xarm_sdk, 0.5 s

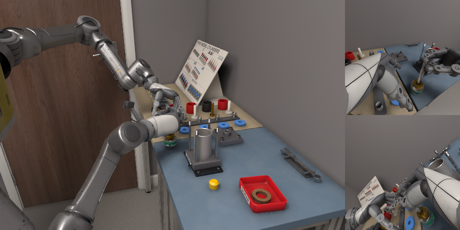R 621 59 138, 29 95 -14, 96 -29 2, 7, tips 16 37 134, 25 60 135, 7 60 135, -11 46 60. L 632 122 86, -11 -60 -79, -98 18 0, 73, tips 9 10 133, 16 -111 135, 6 -47 80, -11 -44 71. Base. Camera 444 -741 500, 21 89 -42, 97 -24 -2
right.set_servo_cartesian([620.9, 58.7, 138.5, 172.8, -81.8, 80.4])
right.set_gripper_position(57)
right.move_thumb(16.3, 36.5, 134.0)
right.move_index(25.1, 59.7, 134.9)
right.move_middle(7.2, 59.8, 135.0)
right.move_ring(-11.1, 46.0, 60.4)
left.set_servo_cartesian([632.3, 121.6, 86.2, 180.0, -37.7, -100.1])
left.set_gripper_position(596)
left.move_thumb(8.7, 10.1, 132.9)
left.move_index(15.9, -110.8, 134.7)
left.move_middle(6.5, -46.7, 79.8)
left.move_ring(-10.5, -43.6, 70.8)
base.move(0.0, 0.0, 0.0)

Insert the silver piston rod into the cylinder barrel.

right.set_servo_cartesian([620.4, 49.2, 140.6, 177.9, -85.7, 75.4])
right.set_gripper_position(0)
right.move_thumb(16.8, 52.6, 128.8)
right.move_index(23.4, 52.4, 132.1)
right.move_middle(5.9, 52.3, 131.0)
right.move_ring(-11.3, 47.0, 60.4)
left.set_servo_cartesian([632.2, 121.5, 86.2, 180.0, -37.6, -100.1])
left.set_gripper_position(595)
left.move_thumb(8.6, 9.4, 132.9)
left.move_index(15.9, -111.6, 134.5)
left.move_middle(6.7, -46.9, 79.2)
left.move_ring(-10.5, -44.0, 70.6)
base.move(0.2, 0.0, 0.0)
